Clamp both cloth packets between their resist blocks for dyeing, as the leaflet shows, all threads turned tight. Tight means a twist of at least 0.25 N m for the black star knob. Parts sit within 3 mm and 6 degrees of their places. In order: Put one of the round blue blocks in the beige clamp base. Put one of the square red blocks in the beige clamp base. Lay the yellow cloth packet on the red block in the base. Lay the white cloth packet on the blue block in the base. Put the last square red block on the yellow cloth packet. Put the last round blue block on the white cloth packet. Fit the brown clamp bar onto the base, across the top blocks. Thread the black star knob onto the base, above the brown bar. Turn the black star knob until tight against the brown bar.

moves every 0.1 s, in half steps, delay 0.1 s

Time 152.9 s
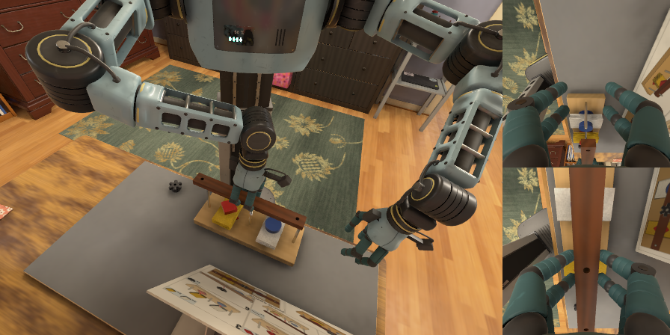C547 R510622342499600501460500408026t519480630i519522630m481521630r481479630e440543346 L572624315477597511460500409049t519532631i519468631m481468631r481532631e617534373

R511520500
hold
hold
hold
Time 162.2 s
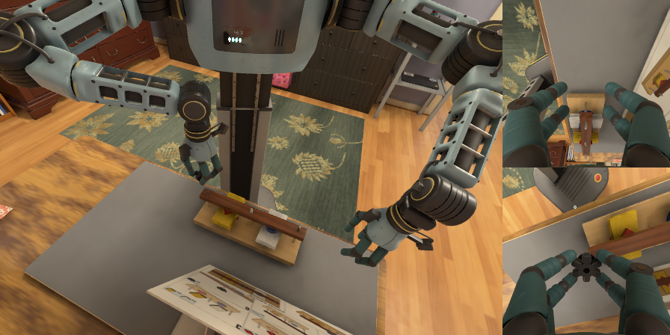C547 R481616358500600500576500435024t519480630i519521631m481521631r481479631e412540357 L572624315477597511460500409049t519532631i519468631m481468631r481532631e617534373

R613438444500480500500
R617452442500480500500
R613486444499480499500
R602532450499480499500
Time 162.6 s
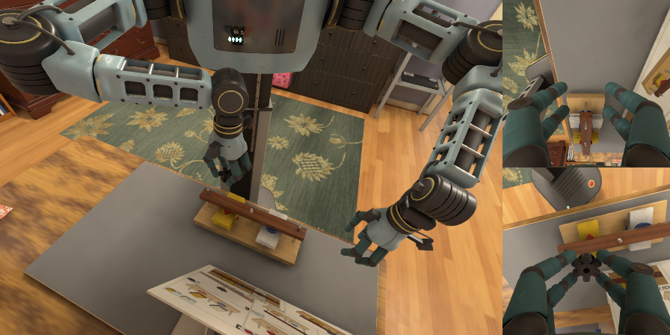C547 R499606348499600500583501444024t519480630i519521631m481521631r481479631e429537347 L572624315477597511460500409049t519532631i519468631m481468631r481532631e617534373

R577572462499484499500
R547594479499488499500
R524590489
R507576498
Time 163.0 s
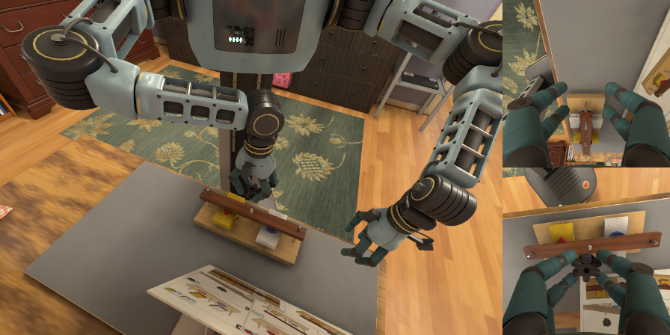C547 R511616342499600500588501452024t519480630i519521631m481521631r481479631e440543346 L572624315477597511460500409049t519532631i519468631m481468631r481532631e617534373

R501552501
R500530503
hold
hold
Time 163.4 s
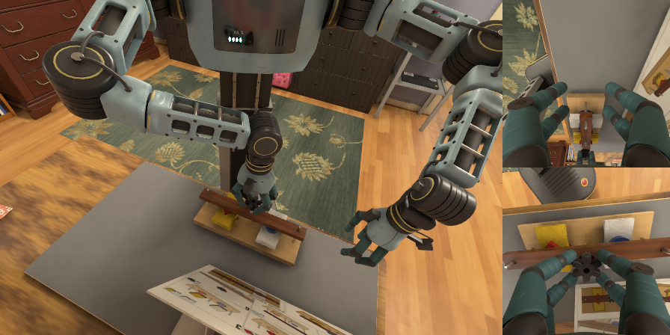C547 R512624341500600500588500452024t519480630i519521631m481521631r481479631e441546346 L572624315477597511460500409049t519532631i519468631m481468631r481532631e617534373

hold
hold
R500504506
R499506504
R499510504
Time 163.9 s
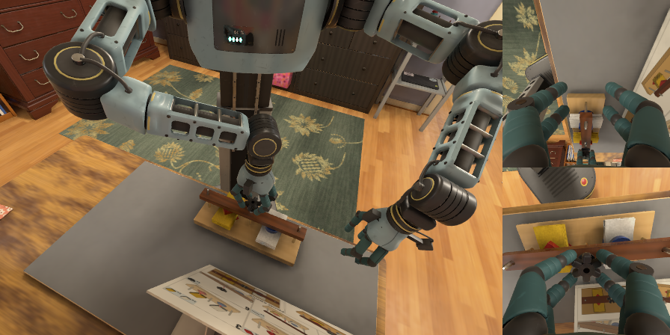C547 R512624341500600500588500452024t519480630i519521631m481521631r481479631e441546347 L572624315477597511460500409049t519532631i519468631m481468631r481532631e617534373

R500514503
R503516503
R503518503
R503516503
